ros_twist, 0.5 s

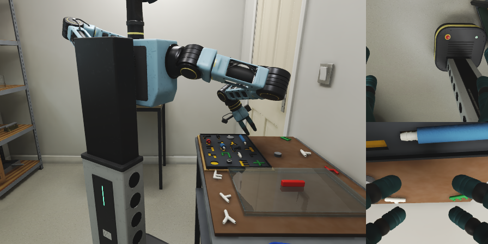R 407 -376 80, 25 -51 -82, 89 45 -1, 44, tips 19 -30 114, 19 30 114, -19 30 114, -19 -30 114. L 368 299 254, 0 0 -100, 0 -100 0, 112, tips 19 66 131, 19 -66 131, -19 -66 131, -19 66 131. Base. Camera -645 -620 430, 83 49 -29, 51 -86 1

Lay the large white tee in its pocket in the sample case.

right_twist: {linear: {x: 0.018, y: -0.260, z: -0.003}, angular: {x: 0.08, y: 0.03, z: -0.12}}
right_gripper: {position: 0.044}
right_thumb: {thumb_x: 0.000, thumb_y: 0.000, thumb_z: 0.000}
right_index: {index_x: 0.000, index_y: 0.000, index_z: 0.000}
right_middle: {middle_x: 0.000, middle_y: 0.000, middle_z: 0.000}
right_ring: {ring_x: 0.000, ring_y: 0.000, ring_z: 0.000}
left_twist: {linear: {x: 0.000, y: 0.000, z: 0.000}, angular: {x: 0.00, y: 0.00, z: 0.00}}
left_gripper: {position: 0.112}
left_thumb: {thumb_x: 0.000, thumb_y: 0.000, thumb_z: 0.000}
left_index: {index_x: 0.000, index_y: 0.000, index_z: 0.000}
left_middle: {middle_x: 0.000, middle_y: 0.000, middle_z: 0.000}
left_ring: {ring_x: 0.000, ring_y: 0.000, ring_z: 0.000}
cmd_vel: {linear: {x: 0.000, y: 0.000}, angular: {z: 0.000}}
